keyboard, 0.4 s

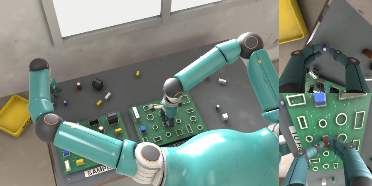R 120 1233 708, -3 100 2, -24 -2 97, 5, tips 0 -11 145, 12 10 147, -12 12 146. L -367 1251 808, 1 100 0, 67 0 75, 19, tips 0 18 145, 12 -18 146, -12 -18 146. Base. Camera 1289, 0 83 56, 100 -1 0

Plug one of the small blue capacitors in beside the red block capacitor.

R> f17 x5 L> f8 x12 thumb 0 -3 0 index 0 4 0 middle 0 4 0
